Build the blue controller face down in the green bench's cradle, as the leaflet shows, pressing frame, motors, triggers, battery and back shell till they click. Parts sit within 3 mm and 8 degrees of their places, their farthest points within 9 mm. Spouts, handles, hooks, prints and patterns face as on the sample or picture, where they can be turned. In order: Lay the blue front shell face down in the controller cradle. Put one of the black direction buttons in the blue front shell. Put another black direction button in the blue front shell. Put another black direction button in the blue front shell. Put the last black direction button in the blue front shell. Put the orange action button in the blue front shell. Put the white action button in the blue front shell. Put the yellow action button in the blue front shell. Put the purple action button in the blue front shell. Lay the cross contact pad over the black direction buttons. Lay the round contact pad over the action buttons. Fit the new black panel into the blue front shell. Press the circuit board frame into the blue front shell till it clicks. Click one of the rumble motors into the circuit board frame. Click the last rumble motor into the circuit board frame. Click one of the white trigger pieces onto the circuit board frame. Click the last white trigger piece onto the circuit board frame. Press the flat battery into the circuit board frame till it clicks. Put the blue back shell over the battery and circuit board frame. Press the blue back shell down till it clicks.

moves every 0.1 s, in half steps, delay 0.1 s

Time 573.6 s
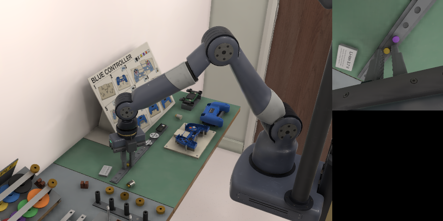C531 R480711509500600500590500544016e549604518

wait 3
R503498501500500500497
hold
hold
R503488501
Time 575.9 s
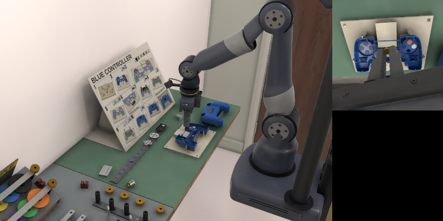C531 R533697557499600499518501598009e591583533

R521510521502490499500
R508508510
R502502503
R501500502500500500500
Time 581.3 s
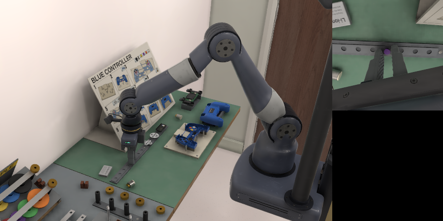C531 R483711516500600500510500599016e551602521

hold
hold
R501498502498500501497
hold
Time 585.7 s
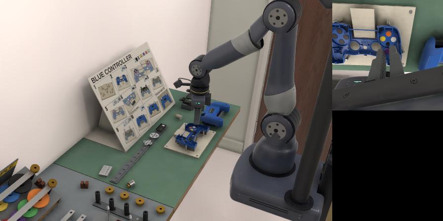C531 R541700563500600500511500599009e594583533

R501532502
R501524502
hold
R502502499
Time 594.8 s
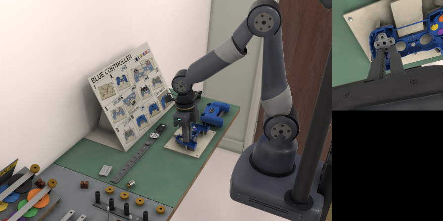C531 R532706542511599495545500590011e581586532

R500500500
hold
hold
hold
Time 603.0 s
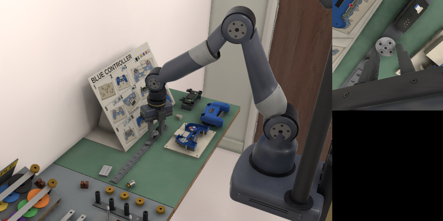C531 R503707552500600500586500550032e564594537

R562454516
R596470524
R611486527500502500500
R611496527
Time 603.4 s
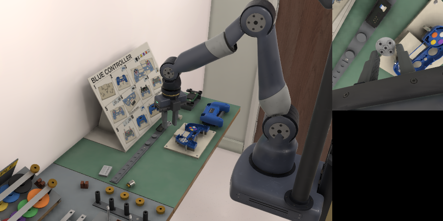C531 R519699556499600500587501550032e578587535

R593500524
R574500518
R551500513
R533500509
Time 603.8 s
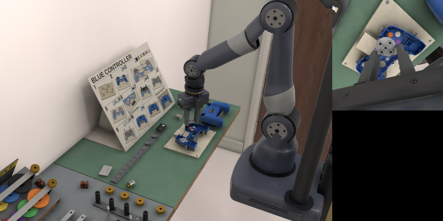C531 R537699561499600500587501549032e592583533

R516500505
R505500502
hold
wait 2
R500516500500502500500
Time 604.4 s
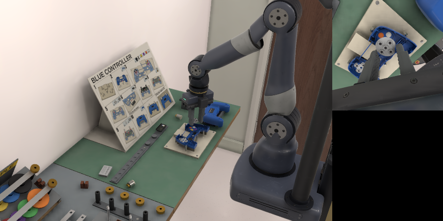C531 R540699562500600500587500549032e595583533

R500530500
R500530500500502500500
R500524500
R500514500
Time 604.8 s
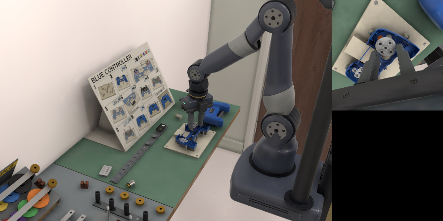C531 R540704562500600500588500548032e591584535

hold
hold
R502498499500500500504
hold
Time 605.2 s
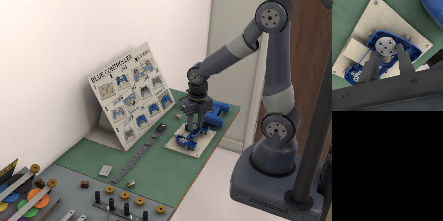C531 R540706562500600500588500548032e589584535

hold
hold
hold
hold
R501490502
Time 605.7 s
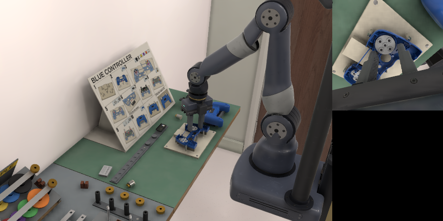C531 R540706561500600500588500548036e589584535

R497480502500498500500
R484470504500492500500
R465466508500480500512
R434476516500462500500
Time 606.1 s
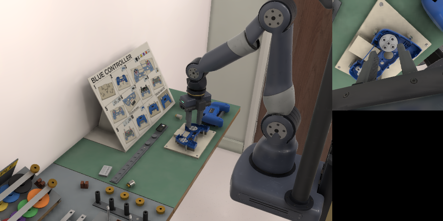C531 R538701562500600500585500552036e591584534

R405492523500446500517
R395502524497442499500
R398504522498444501506
R415510520501452502500
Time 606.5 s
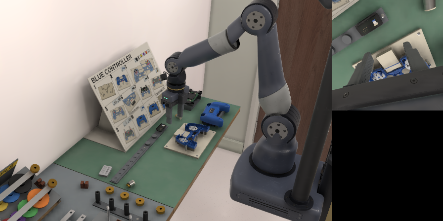C531 R517699567501600500559500581061e579587539

R439518513501464502500
R465522508500480500500
R487520505500492500500
R498512501
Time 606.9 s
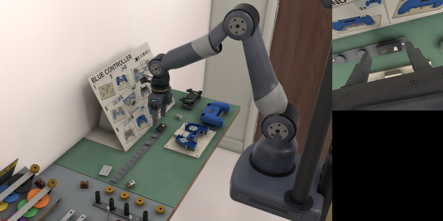C531 R505703569501600500539500592062e567593543

hold
hold
hold
R501512502498502501500
R502526503498506501500
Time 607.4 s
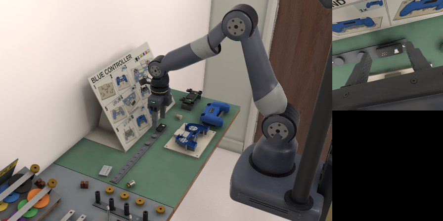C531 R505704569500600500539500592062e566594543

R503528501
R503520501
R503510501
R501504502
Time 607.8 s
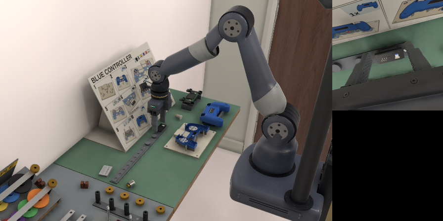C531 R505709569500600499541501591062e564596545

R500500500
hold
R502498499501500502484
hold
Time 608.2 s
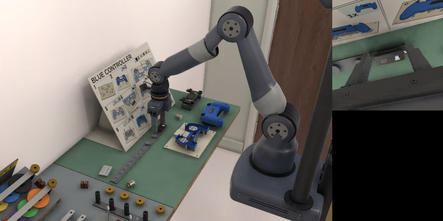C531 R505710570500600499541501591061e563596545

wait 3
R503500501500500500493
R501500502500500500504
hold
hold
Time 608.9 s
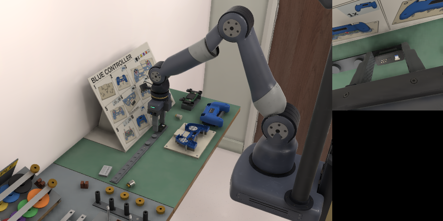C531 R505710570500600500541500591051e563596545

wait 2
R502484499
R507466496
R528446484500502500500
R552442471
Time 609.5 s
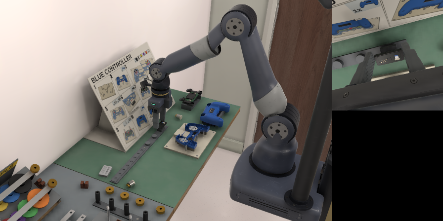C531 R506705569500600500541500591051e566594544

R570462461500504500500
R573490459499506498500
R552510471
R528518484
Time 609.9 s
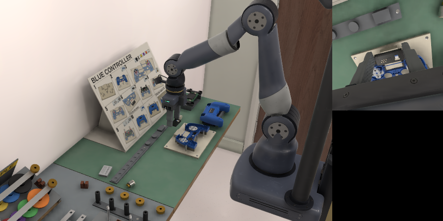C531 R520699561500600500544500590051e579587537

R510514494
hold
hold
hold
R503514501
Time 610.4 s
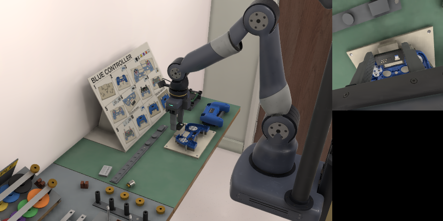C531 R522701560500600499544500590051e580587537

R503528498
R505528497
R507518496
R510510497
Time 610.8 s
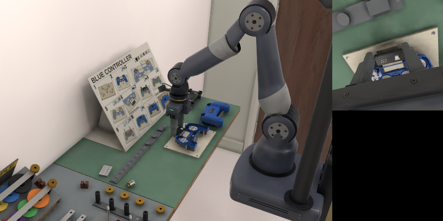C531 R523706559500600500544500590051e578588538

R511504496
hold
R503498498
hold
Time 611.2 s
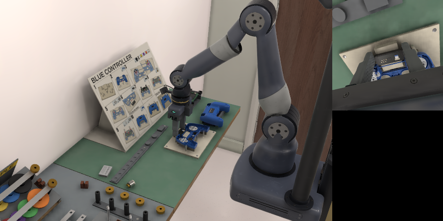C531 R524707558500600500544500590051e578588537

hold
R501500502500500500510
R501500502500500500505
hold
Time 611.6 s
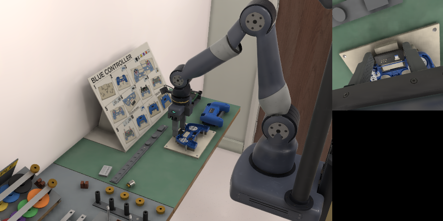C531 R525707558500600500544500590059e578588537

hold
R500498500
R495498503
R488498507
R486498508
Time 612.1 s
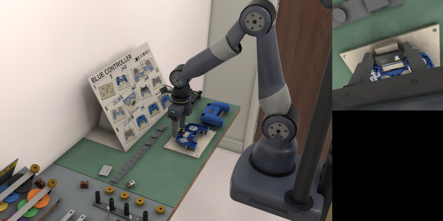C531 R524707559500600500544500590056e578588537

R490500506
R496500505
hold
R500498500
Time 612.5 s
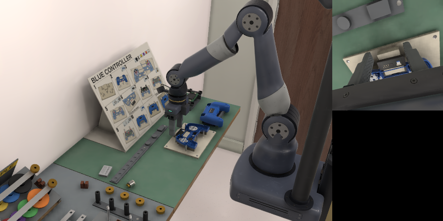C531 R522707560500600499544500590056e576589538

R500498500500500500466
hold
hold
hold
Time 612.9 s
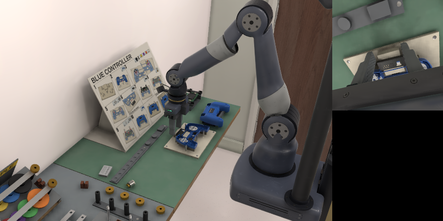C531 R521707560500600500544500590043e576589538

hold
hold
hold
R511500496
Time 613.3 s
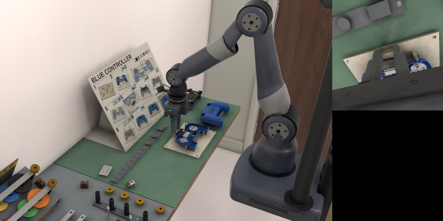C531 R521707560500600500544500590022e576589538

R520500491
R524498489
R522500490
R512500493
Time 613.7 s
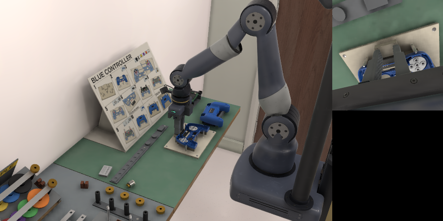C531 R525707558500600500544500590022e578588537

hold
hold
hold
R501488502
R504476503
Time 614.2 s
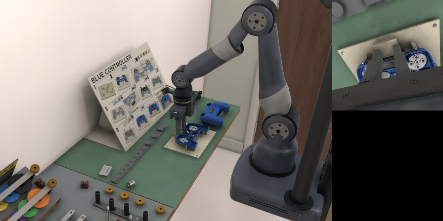C531 R526707557500600500544500590022e579587537

R515464503496500493500
R529458502493500483508
R546472504487498473500
R556494506484498468500
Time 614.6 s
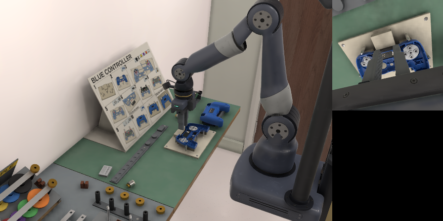C531 R529700558506600497544500590024e583586536

R541510504489500476500
R522518502494500490500
R510520501497500495500
R503518501
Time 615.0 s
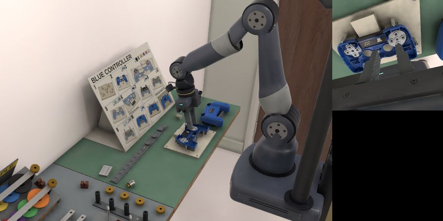C531 R538701559522597489544500590030e580587539

R500516500
R502514499
R501508502
hold
